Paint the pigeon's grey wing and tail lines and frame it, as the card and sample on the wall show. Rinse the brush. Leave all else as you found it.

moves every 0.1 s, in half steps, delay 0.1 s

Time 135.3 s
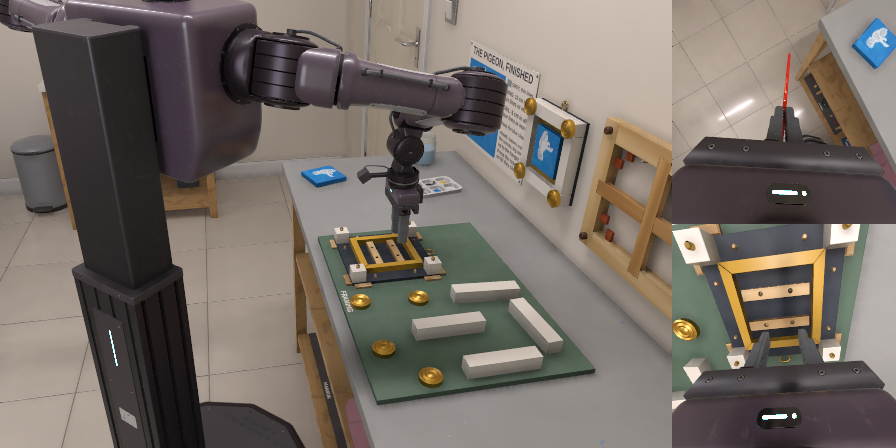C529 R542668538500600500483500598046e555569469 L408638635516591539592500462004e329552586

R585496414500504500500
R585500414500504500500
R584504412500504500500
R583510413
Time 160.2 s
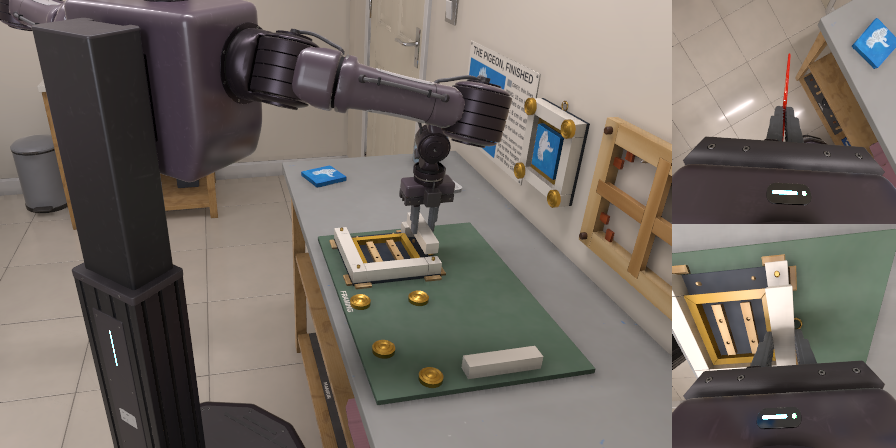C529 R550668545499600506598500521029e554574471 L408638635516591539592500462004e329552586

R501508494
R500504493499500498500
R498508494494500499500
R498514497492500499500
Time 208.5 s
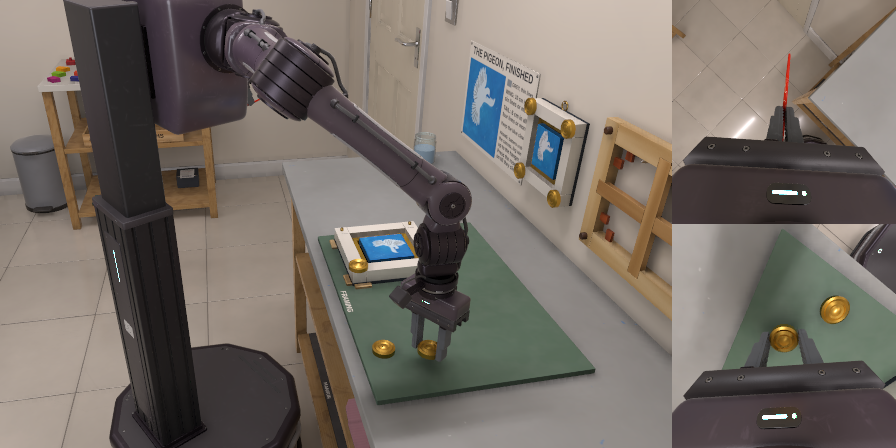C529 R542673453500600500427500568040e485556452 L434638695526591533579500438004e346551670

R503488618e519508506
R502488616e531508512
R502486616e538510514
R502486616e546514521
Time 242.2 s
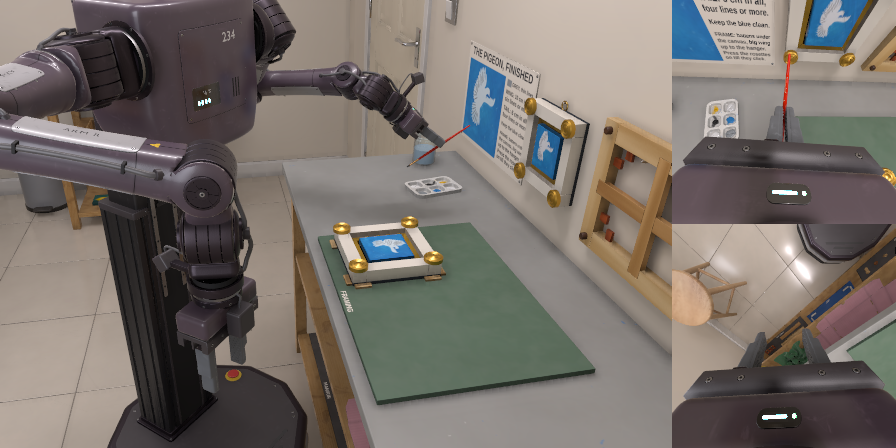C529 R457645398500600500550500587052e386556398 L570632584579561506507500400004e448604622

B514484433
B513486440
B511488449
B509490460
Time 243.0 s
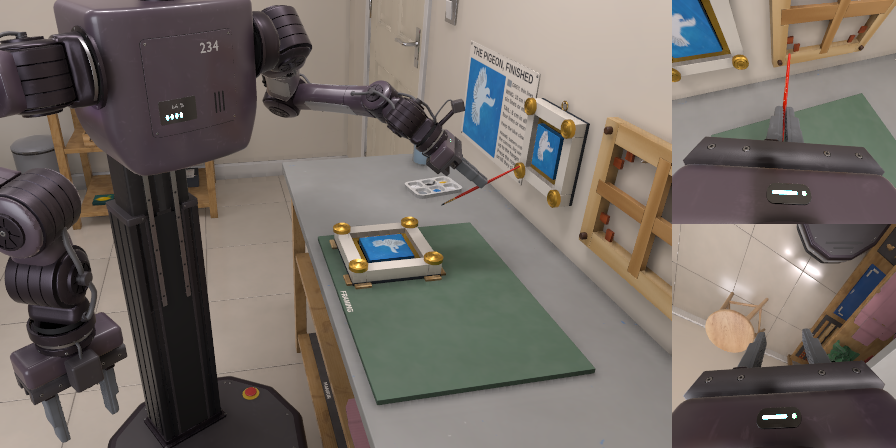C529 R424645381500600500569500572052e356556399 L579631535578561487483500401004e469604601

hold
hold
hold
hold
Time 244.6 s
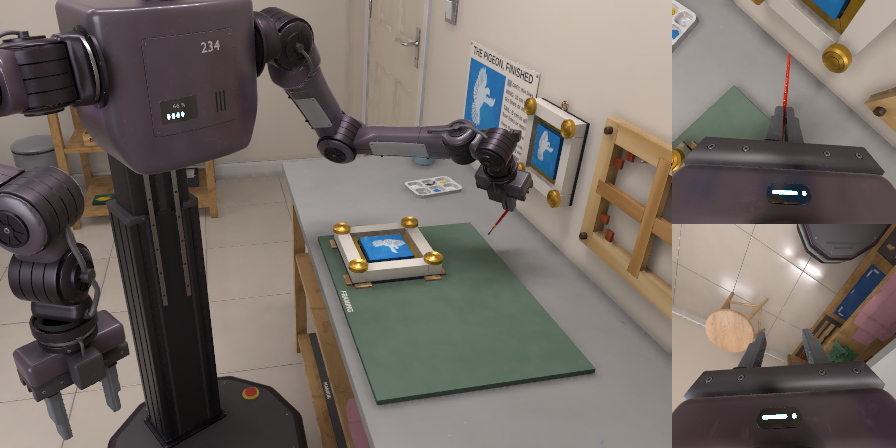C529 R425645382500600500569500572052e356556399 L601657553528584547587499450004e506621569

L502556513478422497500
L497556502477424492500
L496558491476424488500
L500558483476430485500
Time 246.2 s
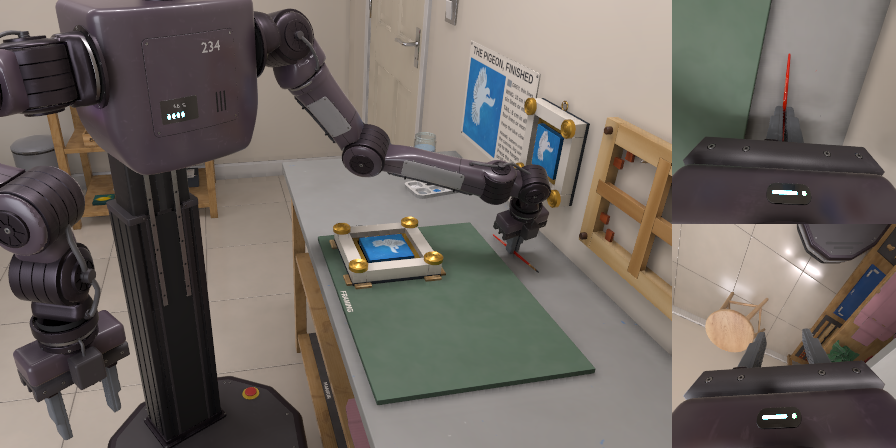C529 R425645382500600500569500572052e356556399 L607683553503594534592484535004e516620551

L500498503
hold
hold
hold
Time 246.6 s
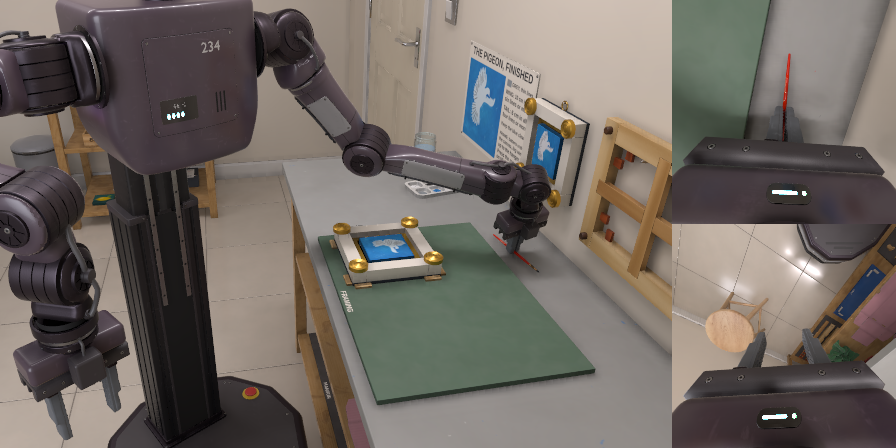C529 R425645382500600500569500572052e356556399 L607683553503594534592484535004e517619551

L497496500498500501512
L496492498
L488472494495500504500
L478448487492500509500
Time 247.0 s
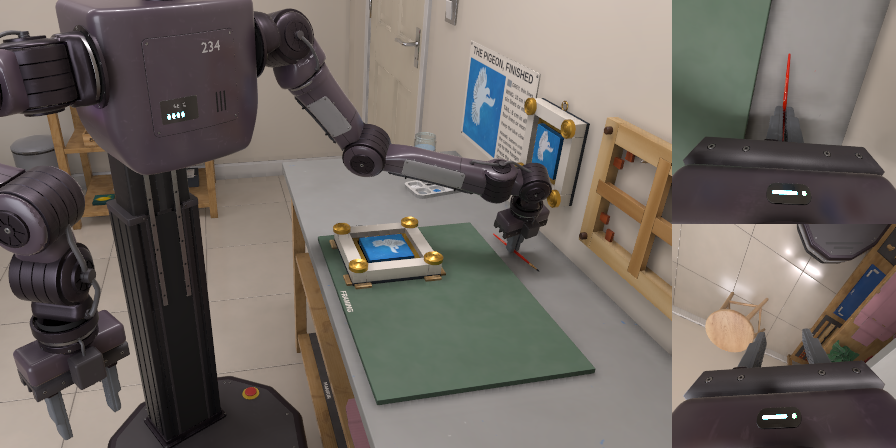C529 R425645382500600500569500572052e356556399 L606681553502595532593486535006e516620551

L466428471483500508500
L456422458476500505500
L458434464478502507500
L468452474484502509500
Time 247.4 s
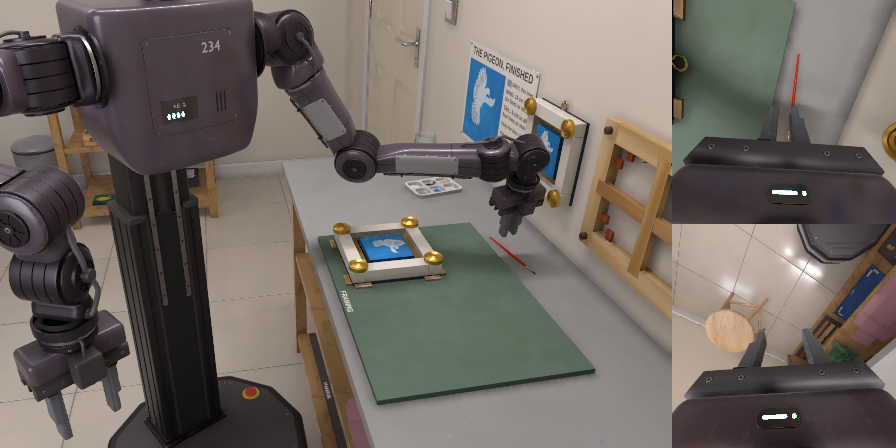C529 R425645382500600500569500572052e356556399 L599667546498598520593495536016e512623550

L483474488492500506500e500502483
L496492498497500502500
hold
hold
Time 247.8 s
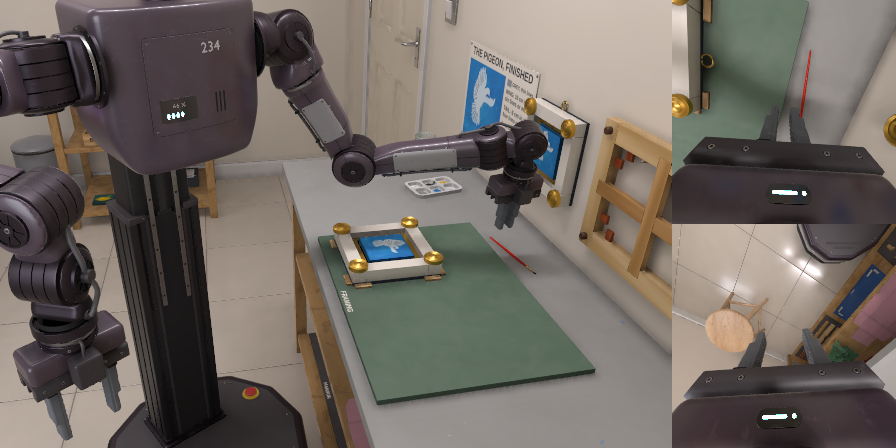C529 R425645382500600500569500572052e356556399 L596662543494599514594500535016e510624547

hold
hold
hold
hold
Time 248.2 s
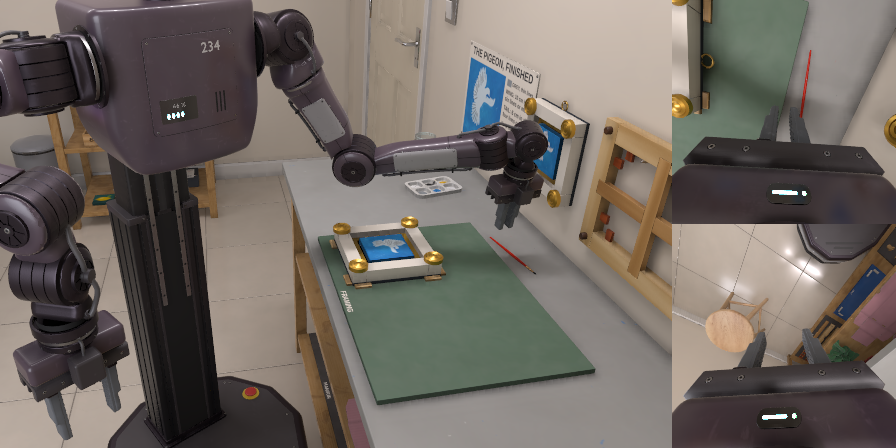C529 R425645382500600500569500572052e356556399 L596662543494599514594500535016e511624547

hold
hold
hold
hold
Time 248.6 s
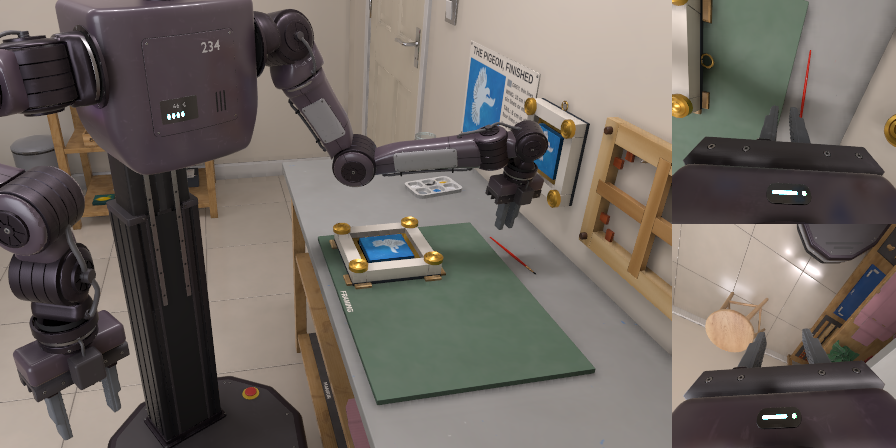C529 R425645382500600500569500572052e356556399 L596662543494599514594500535016e511624547

hold
hold
hold
hold
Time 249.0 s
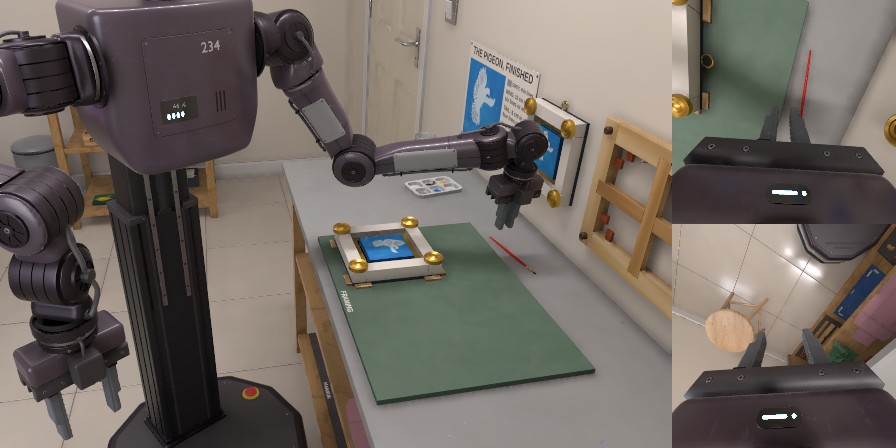C529 R425645382500600500569500572052e356556399 L596662543494599514594500535016e511624547

hold
hold
hold
hold
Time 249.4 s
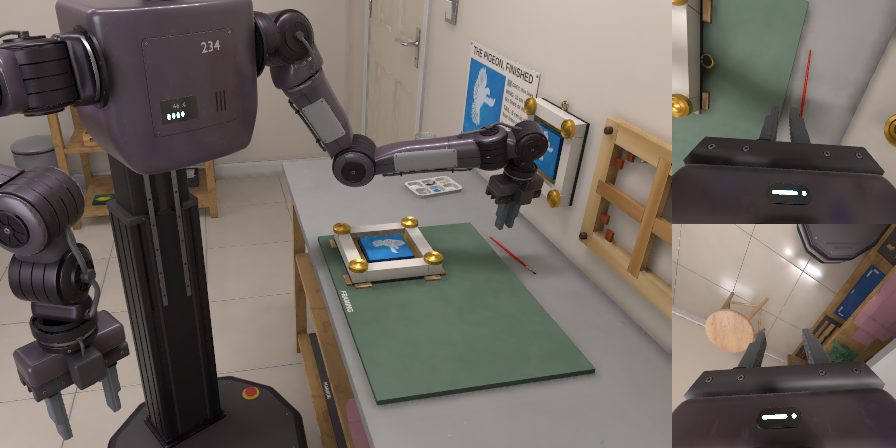C529 R425645382500600500569500572052e356556399 L596662543494599514594500535016e511624547

done
